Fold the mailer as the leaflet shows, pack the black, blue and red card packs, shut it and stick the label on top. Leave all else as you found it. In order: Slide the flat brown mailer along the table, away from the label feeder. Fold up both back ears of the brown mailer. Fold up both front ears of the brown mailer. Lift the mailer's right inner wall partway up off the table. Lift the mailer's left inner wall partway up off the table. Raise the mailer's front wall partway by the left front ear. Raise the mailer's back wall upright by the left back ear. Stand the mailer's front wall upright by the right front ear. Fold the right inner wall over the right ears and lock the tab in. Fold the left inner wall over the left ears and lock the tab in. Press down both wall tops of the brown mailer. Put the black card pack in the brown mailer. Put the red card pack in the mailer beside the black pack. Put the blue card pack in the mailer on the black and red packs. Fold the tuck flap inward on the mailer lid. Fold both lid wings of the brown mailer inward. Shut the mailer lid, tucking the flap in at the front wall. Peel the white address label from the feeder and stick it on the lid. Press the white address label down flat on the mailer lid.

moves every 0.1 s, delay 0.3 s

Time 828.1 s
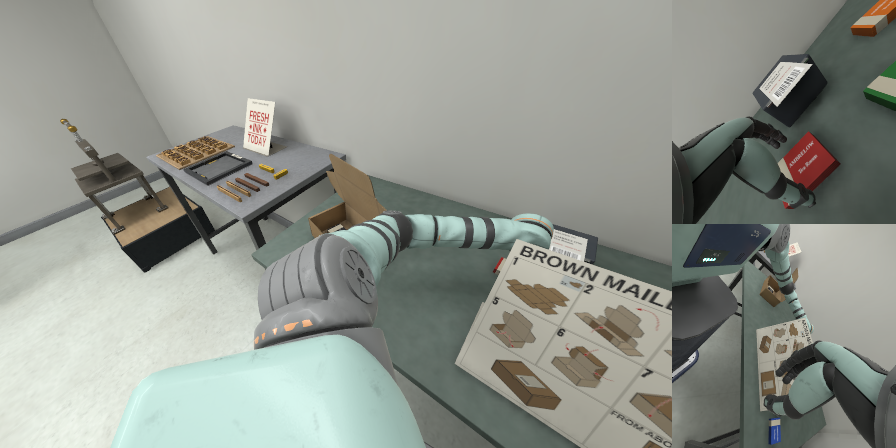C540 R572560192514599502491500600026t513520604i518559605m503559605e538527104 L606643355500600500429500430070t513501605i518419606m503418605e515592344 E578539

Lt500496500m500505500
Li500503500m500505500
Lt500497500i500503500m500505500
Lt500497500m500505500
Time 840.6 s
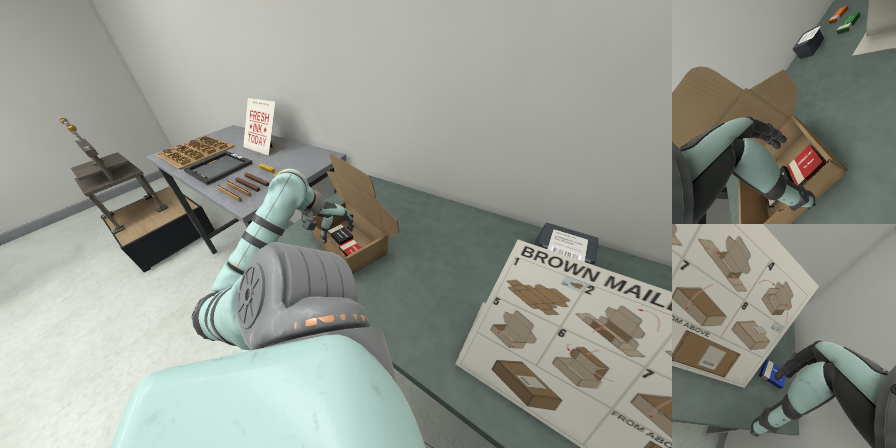C540 R611607225501600500591499542054t512495605i517553606m503571606e582542143 L485613369500600500416500446071t512502604i518420605m504419605e427605308 E578539

R499499499i500493500
Rt501503501i500497499m500498500
Rt501510502i500495497m500496499
Rt500504500i500498500m500495500
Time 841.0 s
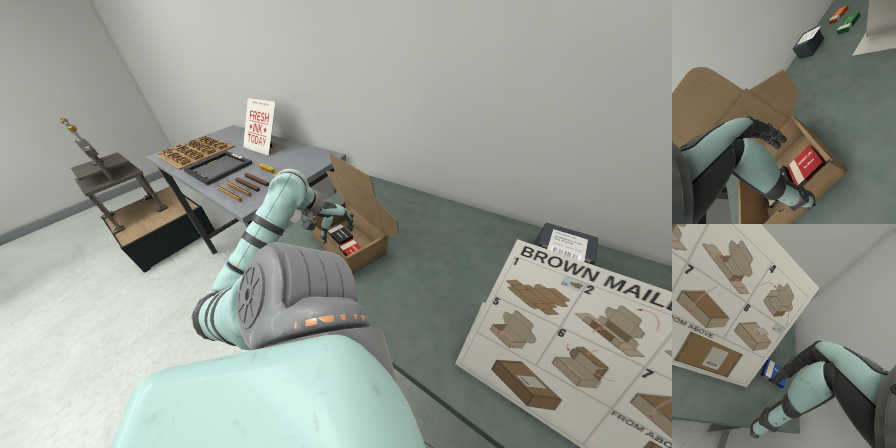C540 R610606226500600500591500542052t512494605i517546606m503571606e581542144 L485613369500600500416500446071t512502604i518420605m504419605e427605308 E578539

Rm500495500
Rt500499499m500495500
Rt500501499m500495500
Rt500503500m500495500
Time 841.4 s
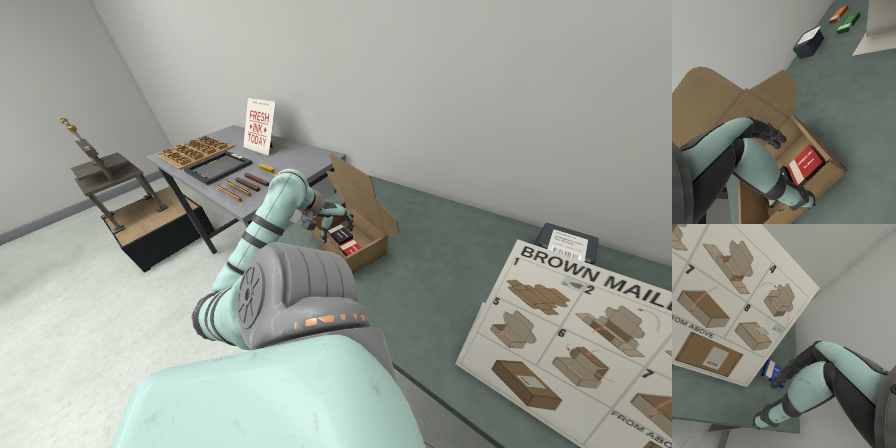C540 R610607225500600500591500542041t513500606i517541605m503567605e582542144 L485613369500600500416500446071t512502604i518420605m504419605e427605308 E578539

Rt500503500m500495500
Rt500504500m500495500
Rm500495500 B499502501
Rt500503500m500495500 B496507505
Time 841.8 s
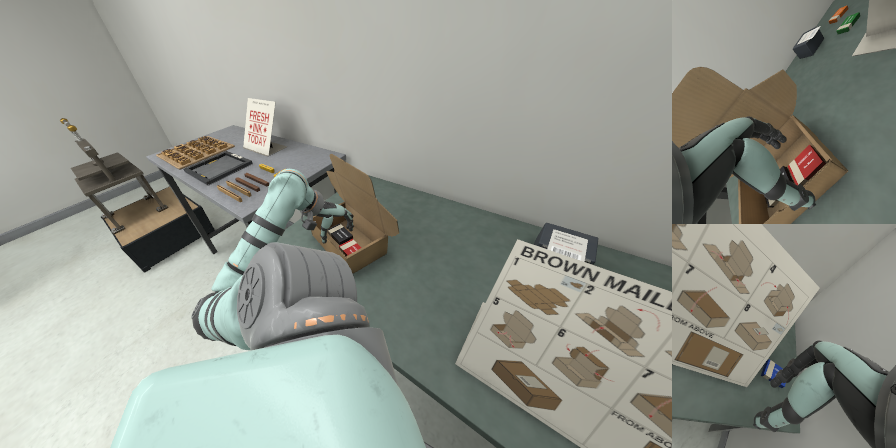C540 R610607226500600500591500542038t513501605i517542605m503561605e582542144 L485613369500600500416500446071t512502604i518420605m504419605e427605308 E578539

Rt500505500m500495500 B492515510
Rt500505500m500495500 B487522514
Rt500506500m500495500 B483529518
Rt500508500m500495500 B479535523
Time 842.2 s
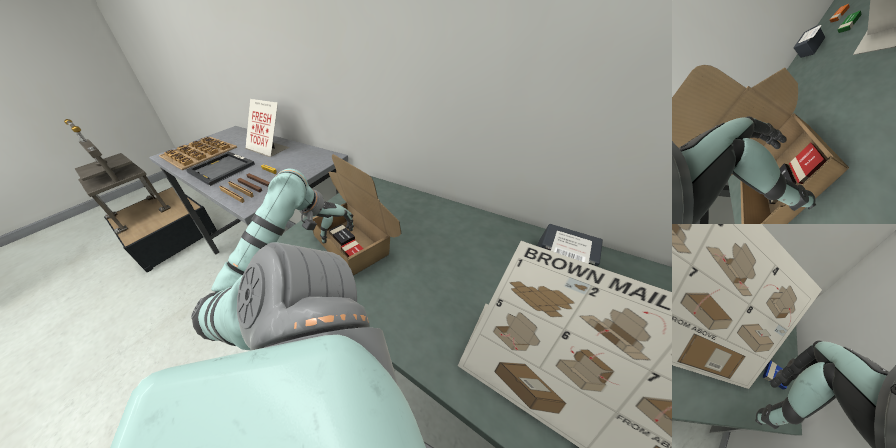C540 R610607226500600501591500542031t513505605i517542605m504555605e581542144 L484612370500600500416500446071t512502605i518420605m504419605e427605309 E578539

Rt500509500m500495500 B475541526
Rt500509500m500495500 B472546529
Rt500509500m500494500 B470550533
Rt500508500m500495500 B468553535
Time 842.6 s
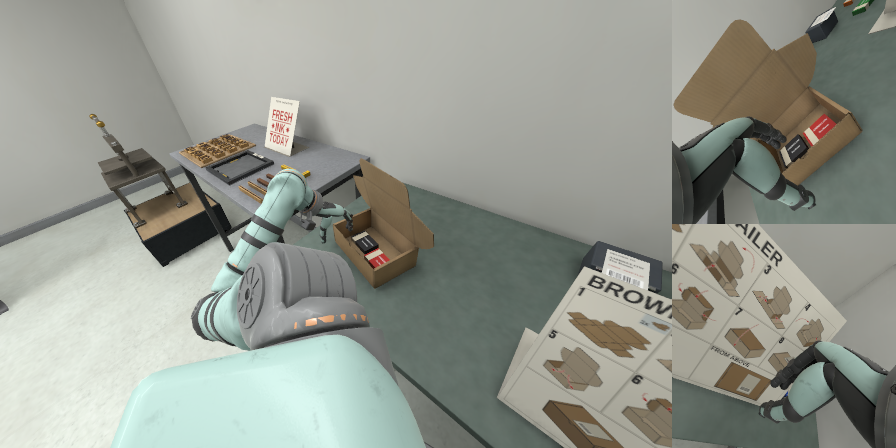C540 R610607226500600500591500542022t513511605i517542605m504550605e581541144 L484612369500600500416500446071t512502605i518420605m504419605e426605309 E578539

Rt500508500 B466556536
Rt500508499 B465557537
Rt500508500 B465558538
Rt500507500 B465558538
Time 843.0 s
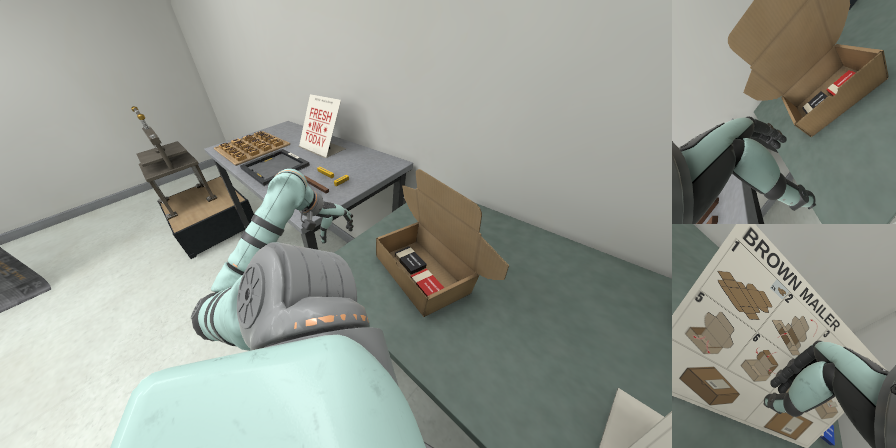C540 R610607226500600500591500542007t513522605i517542605m504543606e582542140 L484612369500600500416500446071t512502605i518420605m504419605e430605306 E578539

Rt500506500 B465557537
Rt500506500 B466555536
Rt500503499i500499499m500499499 B469552534
Rt500508497i500495498m500497498 B471548532
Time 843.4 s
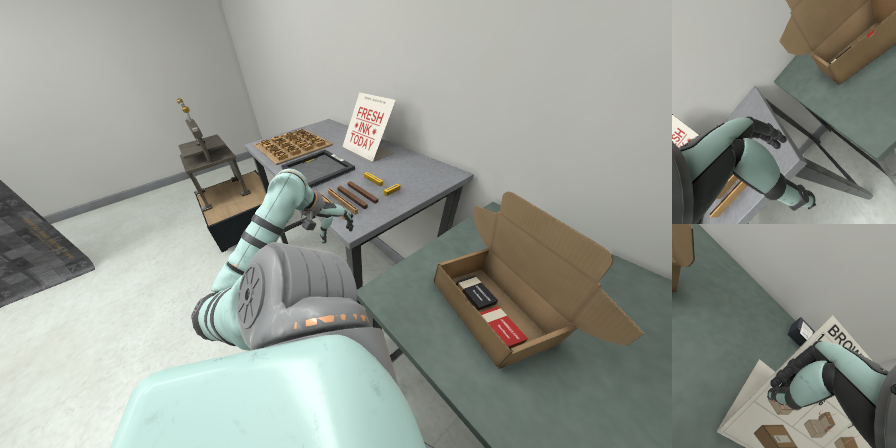C540 R610606225500600500591500542000t513530605i517542605m504542606e583542139 L484613369500600500416500446071t512502605i518420605m504419605e431605306 E578539

Rt501513495i499491497m500496498 B474543528
Rt500504499i500497499m500499500 B477538525
B481533521
B484527517
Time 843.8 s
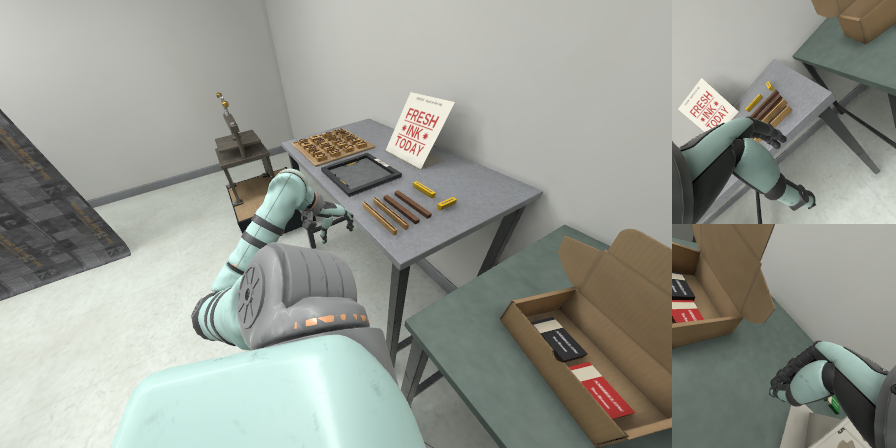C540 R611606225500600500591500542000t513534604i518542605m503541604e583542139 L485613369500600500416500446071t512502605i518420605m504419605e430605306 E578539

B488519513
B493512508
hold
hold
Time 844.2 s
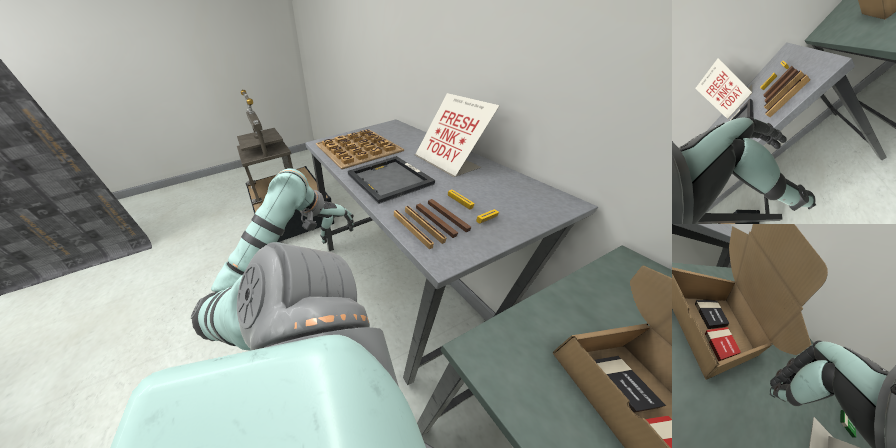C540 R611606225500600500591500542000t512534604i518542605m503541605e583542141 L485613369500600500416500446071t512502605i518420605m504419605e429605306 E578539

hold
hold
hold
hold
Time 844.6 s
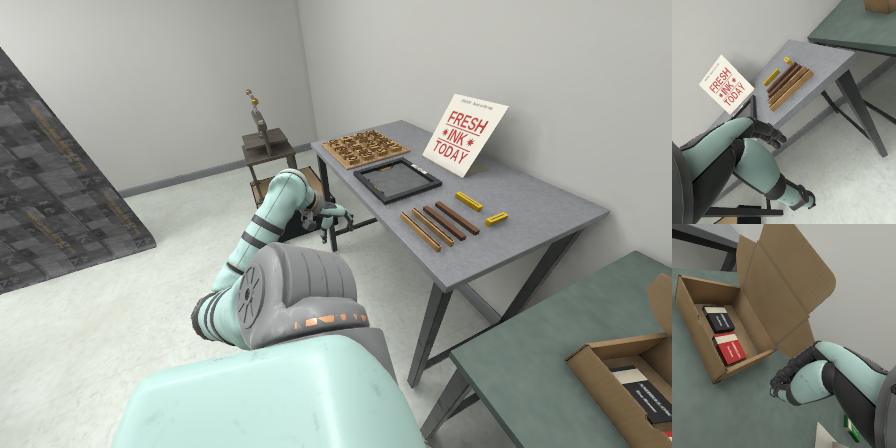C540 R611606225500600500591500542000t512534604i518542605m503541605e582542143 L485612369500600500416500446071t512502605i518420605m504419605e427605308 E578539

hold
hold
hold
R504506516500504500500
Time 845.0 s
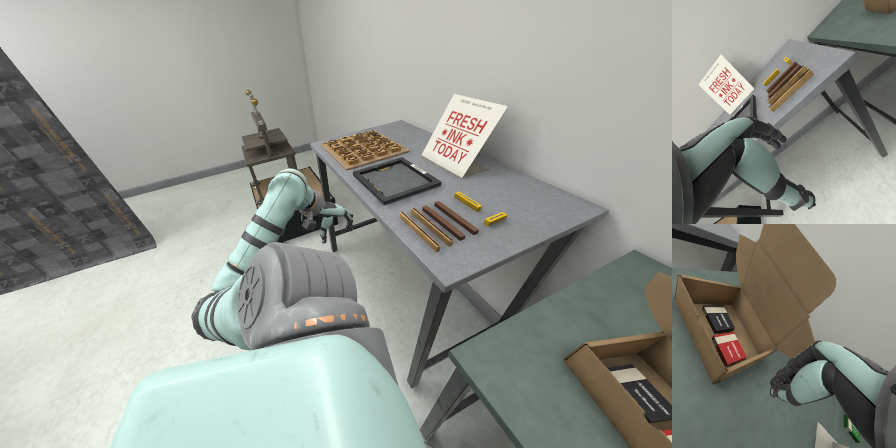C540 R610606225500600500591500542000t512534604i518542605m503541605e582542143 L485613369500600500416500446071t512502605i518420605m504419605e427605308 E578539

R508513535500509500500
R509516542500510500500
R508516542500510499500
R508515541500510499500
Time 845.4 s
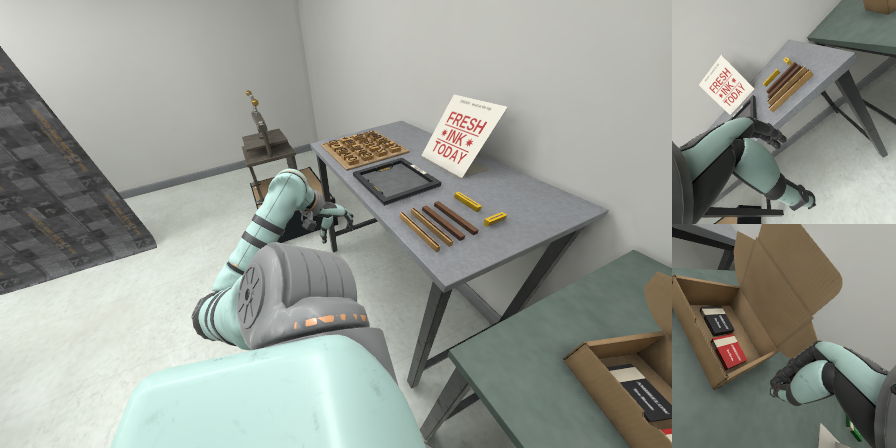C540 R612609231500600500593500538000t512534604i518542605m503541605e583543148 L485612369500600500416500446071t512502605i518420605m504419605e427605309 E578539

R507514541501510499500
R507514540501509499500
R507513539500508499500
R505511535500507499500
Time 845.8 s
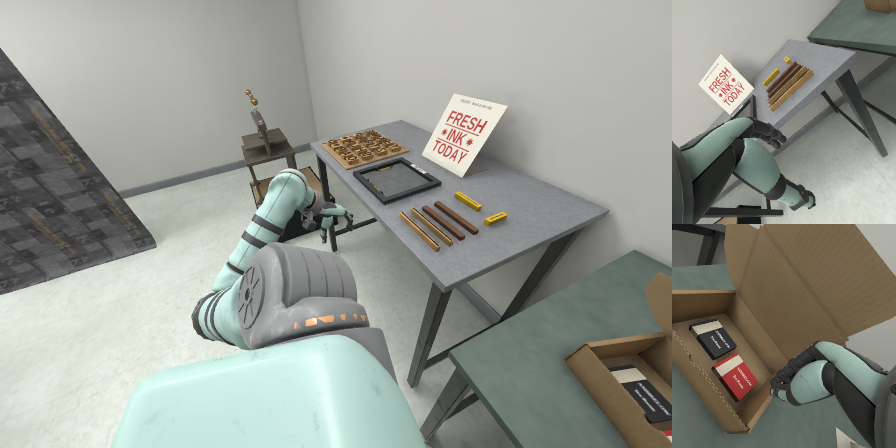C540 R615616247499600499597501525000t512534604i518542605m503541605e587549169 L485613369500600500416500446071t512502605i518420605m504419605e427605308 E578539

R504508527501506499500
R502504514
R500500503
hold
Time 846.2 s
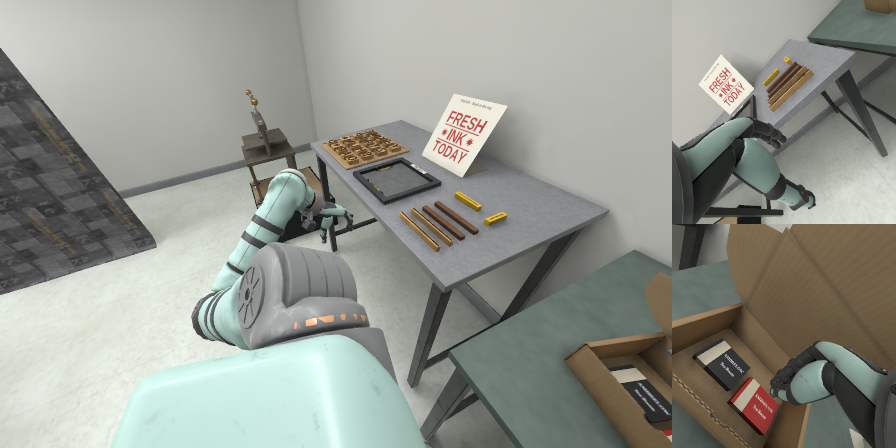C540 R619623266499600499599501511000t512534604i518542605m503541605e584556190 L485613369500600500416500446071t512502605i518420605m504419605e427605308 E578539

hold
E499500
E486500
E461501
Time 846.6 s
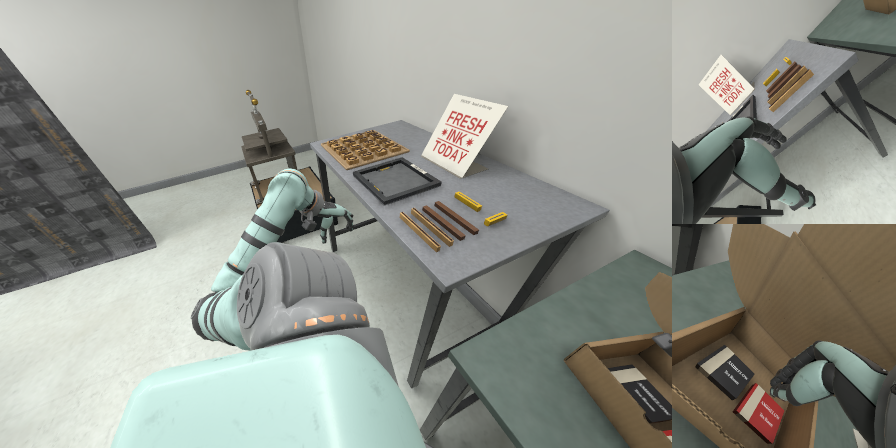C540 R620623268500600500600500510000t512534604i518542605m503541605e582558195 L485612369500600500416500446071t512502605i518420605m504419605e427605308 E578539

E430501
E400500
E375500
E357500
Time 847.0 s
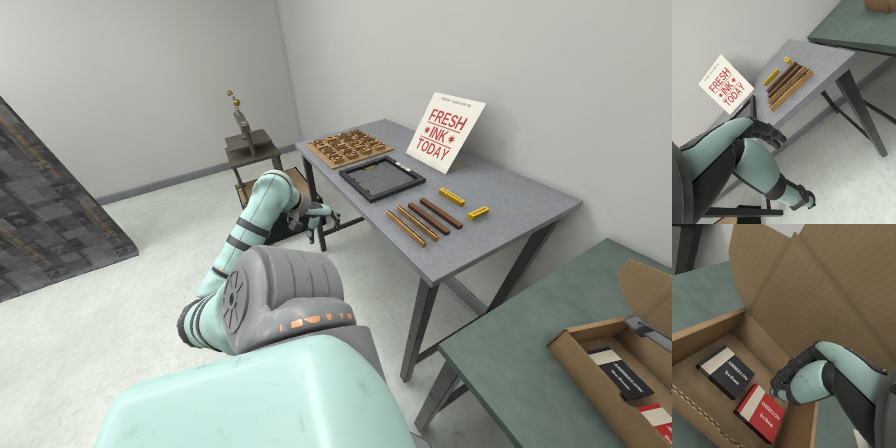C541 R615623280500600500598500519000t512534604i518542605m503541605e585558203 L471612367500600500421500438071t512502605i518420605m504419605e419605301 E573539

E348500
E349500
E360500
E379500
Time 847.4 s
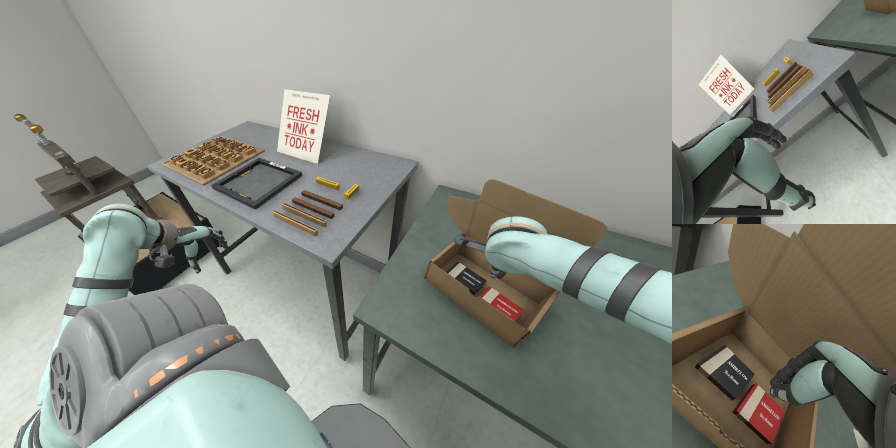C543 R578622328500600500579500561000t512534604i518542605m503541605e585557246 L410611341500600500458500409071t512502605i518420605m504419605e394604259 E546539

E407500
E440500
hold
hold
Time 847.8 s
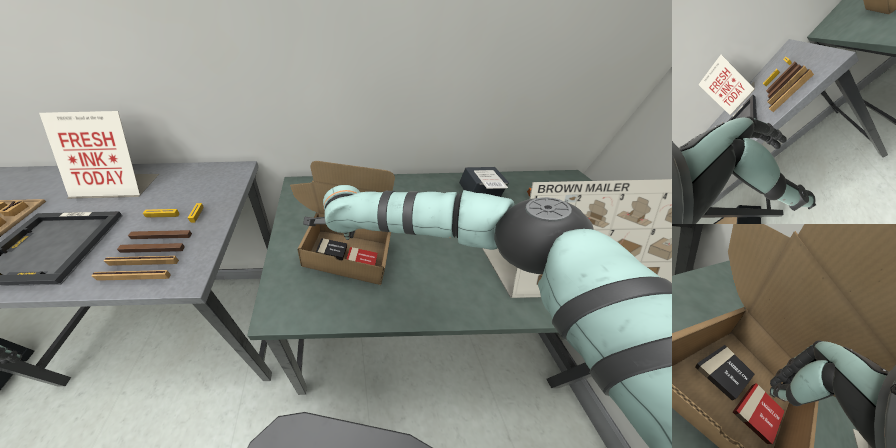C545 R494622358500600500522500598000t512534604i518542605m503541605e552557299 L356611261500600500525500403071t512502605i518420605m504419605e396604187 E506539

hold
hold
hold
hold
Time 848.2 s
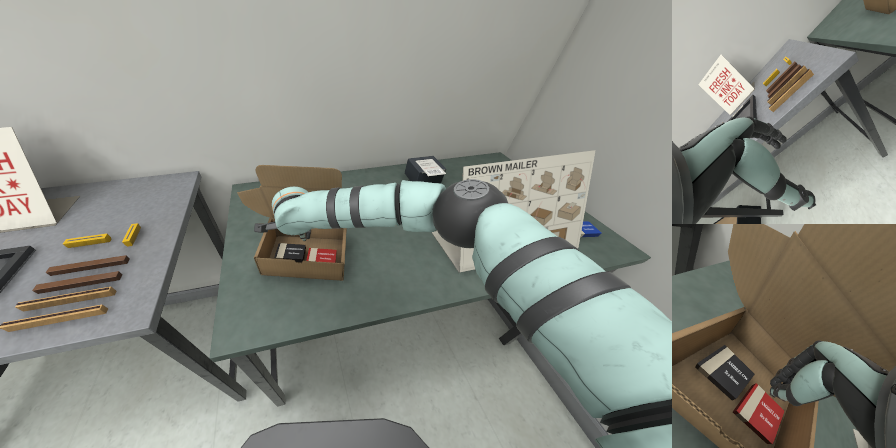C545 R475622356500600500507500600000t512534604i518542605m503541605e541557307 L352611240500600500539500408071t512502605i518420605m504419605e403604173 E498539

R504498498
R524498494t500498500i500502501m500505501e522492504
R545498490500499500500t500481503i501521504m499521504e544488505
R554497488t500463501i502537502m499537502e552489502
R556497487t501461499i499536500m500537500e552490498
R555497487499499500500i499528496
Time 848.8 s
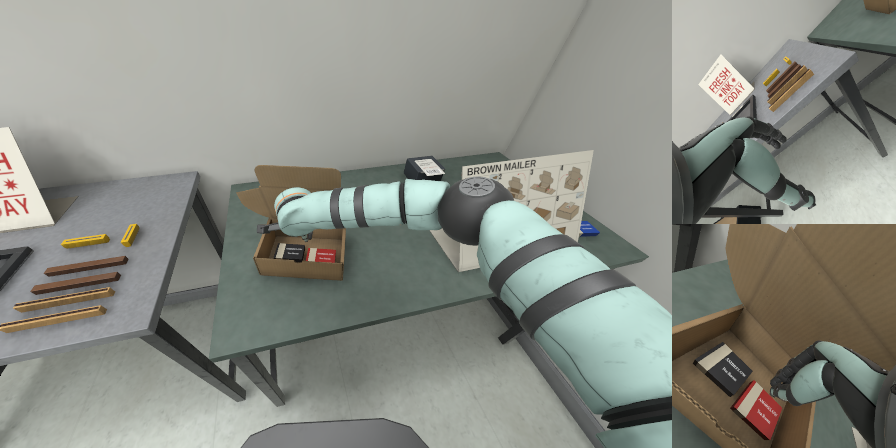C545 R476622355500600500507500600000t512534604i518542605m503541605e545555308 L352611240500600500539500408071t512502605i518420605m504419605e403604173 E498539

R554497487m501515497
R554497487499499499500
R554498487
R555497488500499500500e548491477
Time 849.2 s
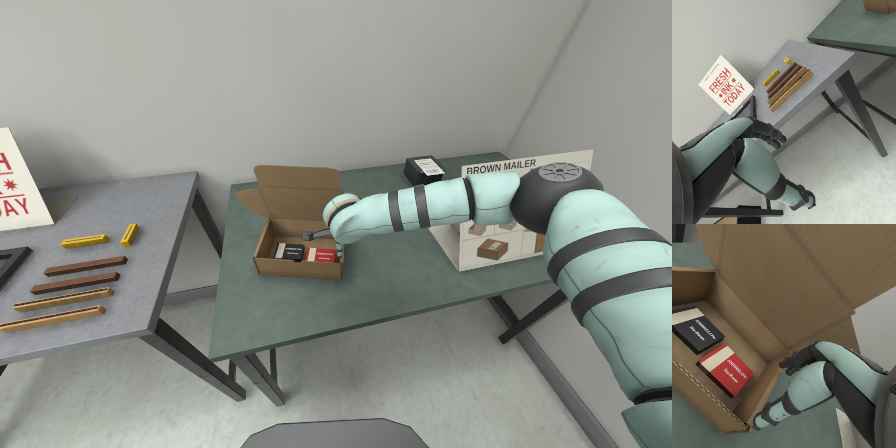C545 R502621350499600500505500600070t513497605i518580607m503580607e568550307 L352611240500600500539500408071t512502605i518420605m504419605e402604173 E498539

R555497488500499500500e545490474
R555497490
R555497493499499500500
R554495496500498500500
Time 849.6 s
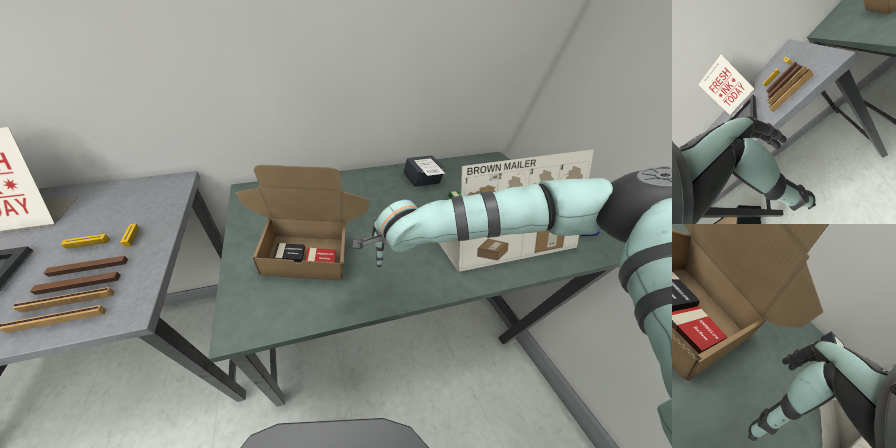C545 R525620344500600500504500600080t513492604i518586605m503587605e591547298 L352611240500600500539500408071t512502605i518420605m504419605e402604173 E498539

R554494499
R554493501
R555493501499499499500e520487468
R554493502e517486470
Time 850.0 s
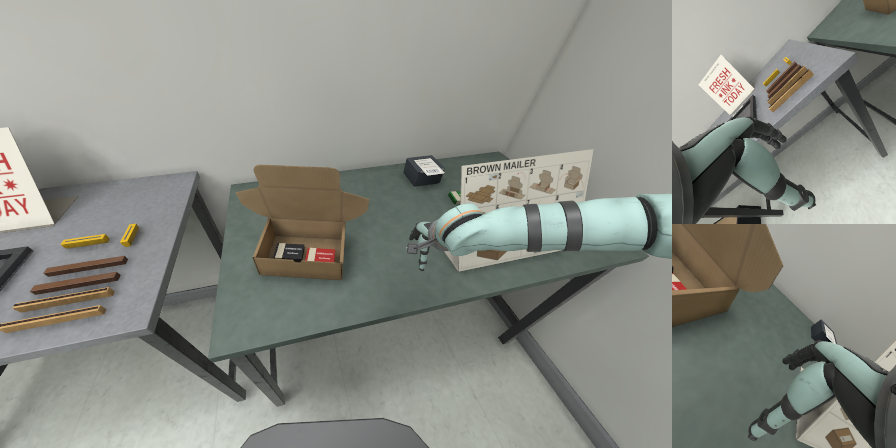C545 R547620341499600500502500600080t513492604i518586605m503587605e609544284 L352611240500600500539500408071t512502605i518420605m504419605e402604173 E498539

R553493502500499500500
R554494501
R554493501500499500500
R554493502
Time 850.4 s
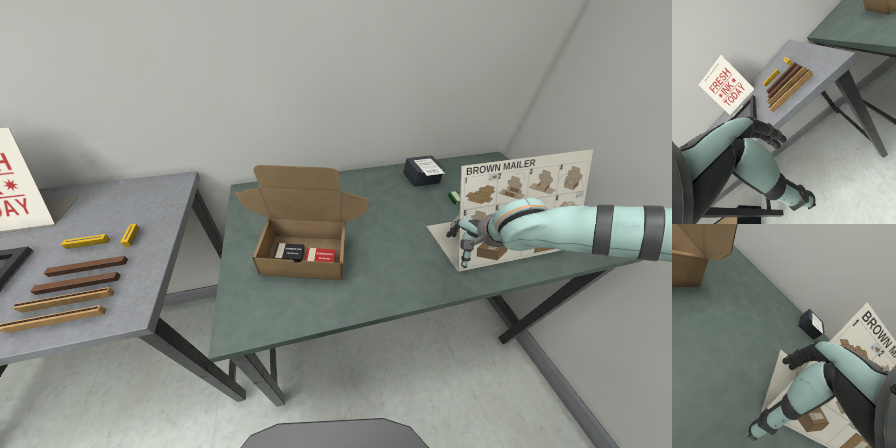C545 R571617342500600500500500600080t513492604i518586605m503587605e618539270 L352611240500600500539500408071t512502605i518420605m504419605e402604173 E498539

R552493502500499499500
R546494502500499499500
R537495501
R521496500501499499500
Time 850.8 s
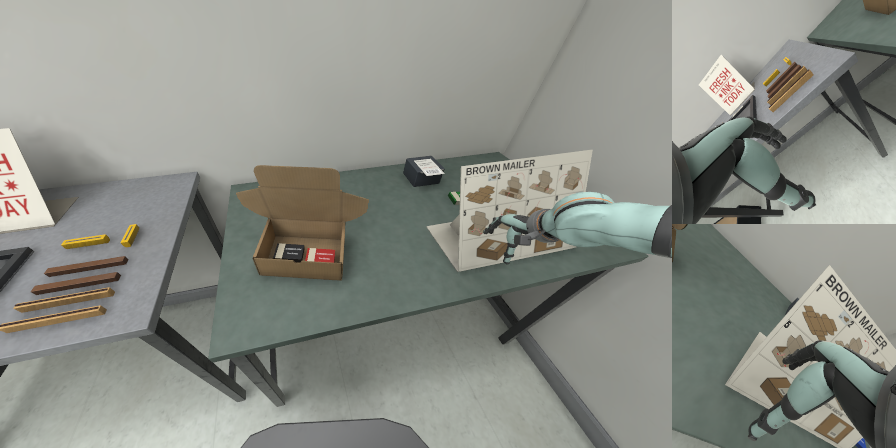C545 R598615343499600500499500600080t513492604i518586605m503587605e623537259 L352611240500600500539500408071t512502605i518420605m504419605e402604173 E498539

hold
hold
hold
hold
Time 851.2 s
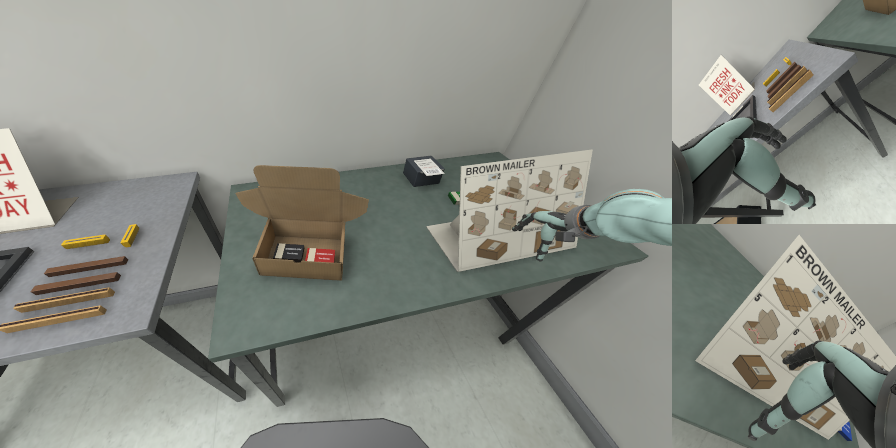C545 R614613344500600500498500600080t513492604i518586605m503587605e624536256 L352611240500600500539500408071t512502605i518420605m504419605e402604173 E498539

hold
R499499500
hold
hold
R499498499
